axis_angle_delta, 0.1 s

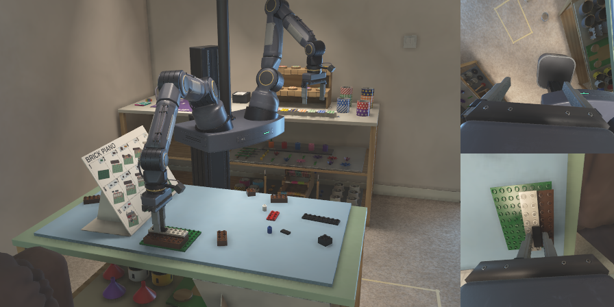R 417 -657 67, 0 0 -100, 49 -87 0, 22. L 272 264 317, 0 0 -100, 0 -100 0, 110. Base. Camera 1549 -1301 719, -73 61 -31, 65 76 -3

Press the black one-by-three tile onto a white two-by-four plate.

right position: 0.0 0.0 -0.1; rotation: -0.90 -0.42 0.09 0.2; gripper: 3.0
left position: 0.0 0.0 0.0
base: 0.0 0.0 0.0
